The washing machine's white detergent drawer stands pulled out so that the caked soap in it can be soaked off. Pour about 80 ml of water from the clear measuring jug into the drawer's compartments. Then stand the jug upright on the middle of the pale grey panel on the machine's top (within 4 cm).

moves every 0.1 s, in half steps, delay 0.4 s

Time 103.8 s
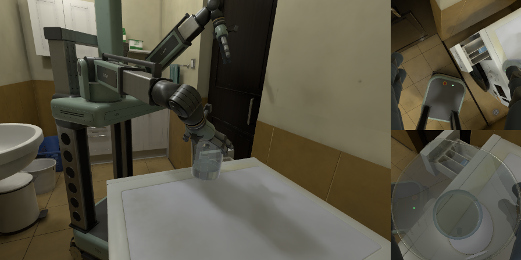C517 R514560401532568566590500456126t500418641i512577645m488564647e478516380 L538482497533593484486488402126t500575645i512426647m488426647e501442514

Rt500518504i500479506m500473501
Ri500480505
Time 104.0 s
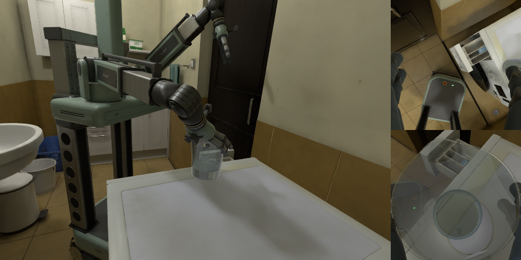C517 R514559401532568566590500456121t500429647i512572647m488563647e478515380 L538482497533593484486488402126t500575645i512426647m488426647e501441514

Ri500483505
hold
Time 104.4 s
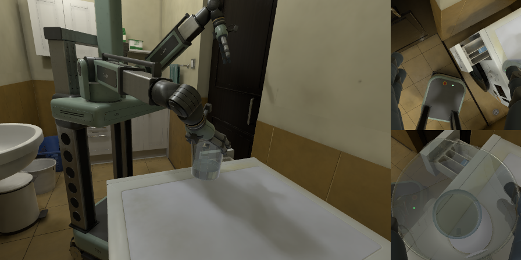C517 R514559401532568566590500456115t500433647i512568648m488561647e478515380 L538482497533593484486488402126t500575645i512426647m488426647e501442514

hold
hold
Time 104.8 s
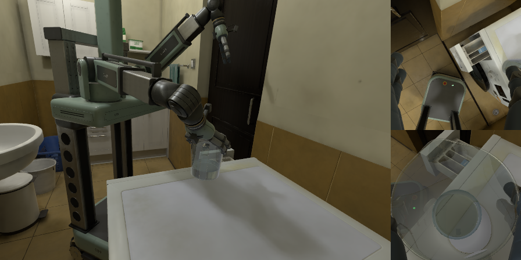C517 R514559401532568566590500456115t500432647i512568648m488561647e478515380 L538482497533593484486488402126t500575645i512426647m488426647e501442514

R502498500
R502494500
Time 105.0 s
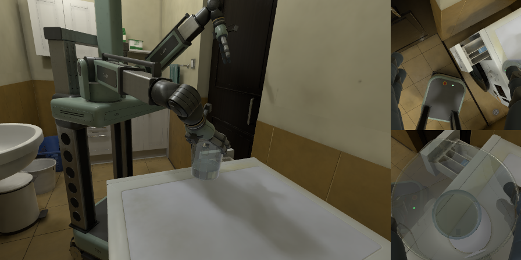C517 R514559401532568566590500456115t500432647i512568648m488561647e478515380 L538482497533593484486488402126t500575645i512426647m488426647e501442514

R502488500t500517504m500474501
R500480500
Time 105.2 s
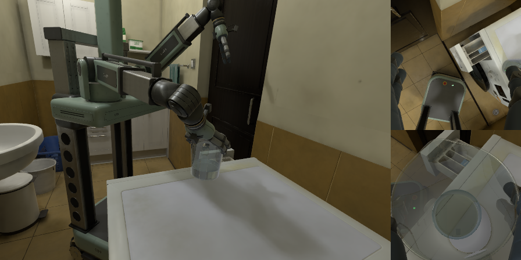C517 R514559401532568565590500456115t500432647i512568648m488561647e478515380 L538482497533593484486488402126t500575645i512426647m488426647e501442514

R500470500
R498464500
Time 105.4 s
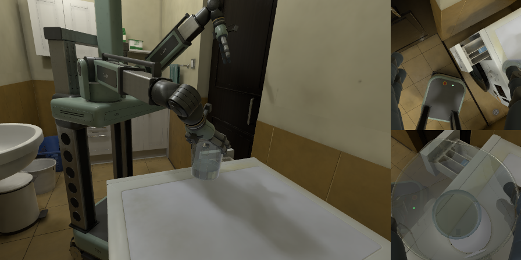C517 R514559401532568565590500456115t500432647i512568648m488561647e478515380 L538482497533593484486488402126t500575645i512426647m488426647e501442514

R500460500
R500470500
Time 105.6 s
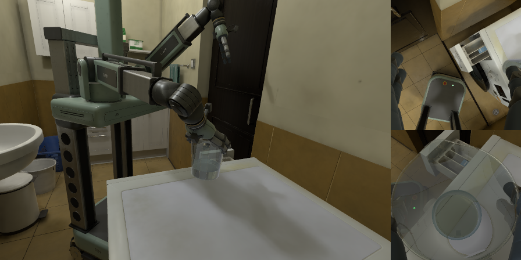C517 R514558401532568566590500456115t500432647i512568648m488561647e478514380 L538483497533593484486488402126t500575645i512426647m488426647e501442514

R500482500
hold
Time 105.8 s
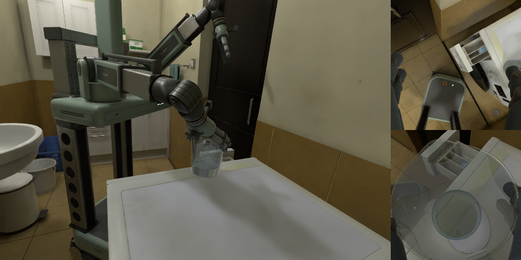C517 R514555401532568566590500456115t500432647i512568648m488561647e478512380 L538482497533593484486488402126t500575645i512426647m488426647e501441514

hold
hold
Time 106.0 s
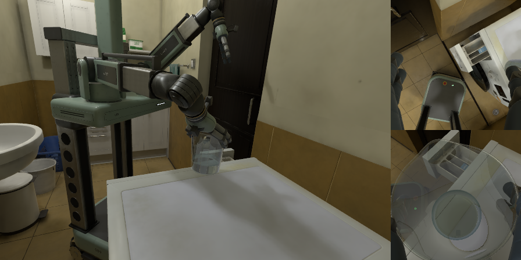C517 R514553401532568565590500456115t500432647i512568648m488561647e478511380 L538482497533593484486488402126t500575645i512426647m488426647e501441514

R501494508496504500500
R502492518492508501500t500516504m500473501
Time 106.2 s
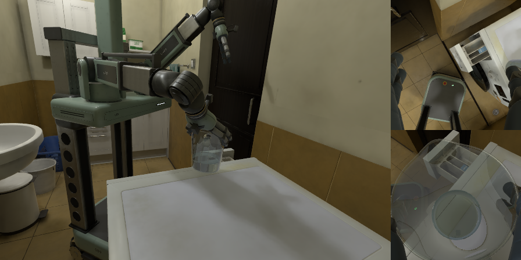C517 R514552401532568566590500456115t500432647i512568648m488561647e478509380 L538482497533593484486488402126t500575645i512426647m488426647e501441514

R505488528488514501500
R507486533484518504500
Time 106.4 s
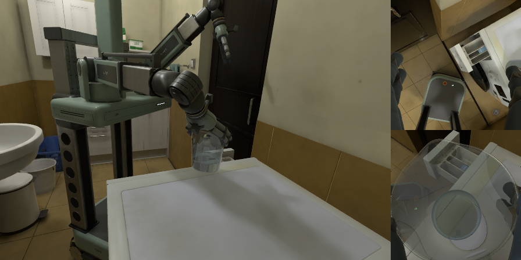C517 R514552401532568566590500456115t500432647i512568648m488561647e478509380 L538482497533593484486488402126t500575645i512426647m488426647e501441514

R508486541480522504500
R511486547479526506500
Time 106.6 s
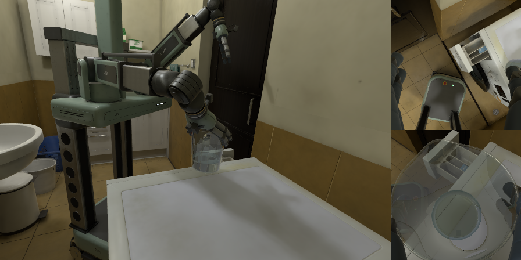C517 R515552402533569564589500455115t500432647i512568648m488561647e478509380 L538482497533593484486488402126t500575645i512426647m488426647e501441514

R512488555477530506500i500486504
R514488557475534509500
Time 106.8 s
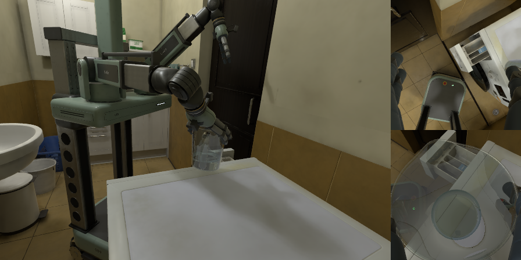C517 R515551404535572560587498451115t500431647i512567648m488560648e477508384 L538482497533593484486488402126t500575645i512426647m488426647e501441514

R512488561473534511500
R514488563473534513500
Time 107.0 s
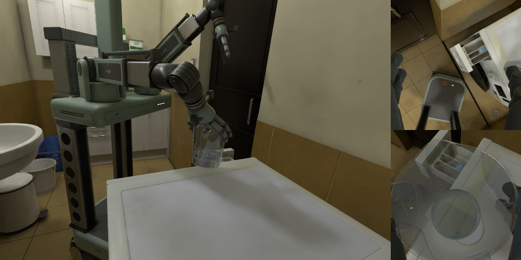C517 R516550409539577551582496444115t500431647i512567648m488560648e474504395 L538482497533593484486488402126t500575645i512426647m488426647e501442514

R515492565475534515500
R515494565475534515500
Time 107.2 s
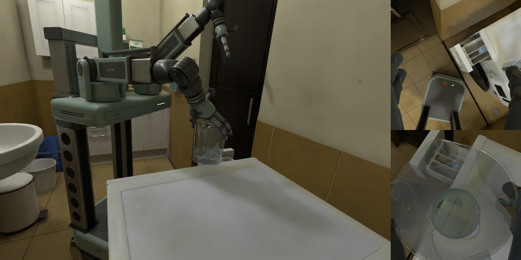C517 R517550413541581541576494436115t500431647i512567648m488560648e473501405 L538482497533593484486488402126t500575645i512426647m488426647e501441514

R515498565476536517500
R515502565478536518500
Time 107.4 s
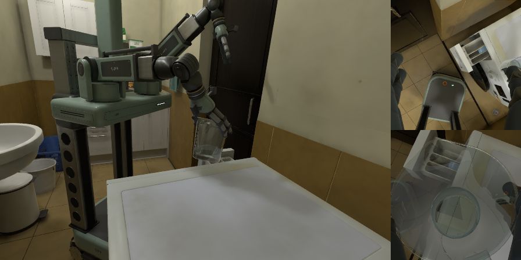C517 R519549419542586530570491429115t500431647i512567648m488560648e473499415 L538482497533593484486488402126t500575645i512426647m488426647e501442514

R515508565480536520500
R514512563480534520500
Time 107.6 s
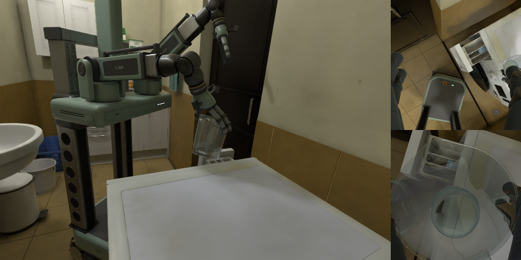C517 R520549424540590519562488423115t500431647i512567648m488560648e474497425 L538482497533593484486488402126t500575645i512426647m488426647e501442514

R516520559480534522500
R518528555482534522500
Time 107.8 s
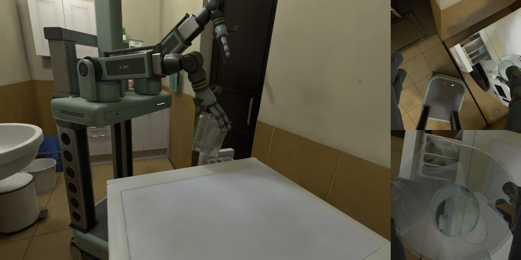C517 R521549430537593508554486417115t500431647i512567648m488560648e476496435 L538482497533593484486488402126t500575645i512426647m488426647e501442514

R519536548484536524500
R518542540486534523500t500516504m500472501
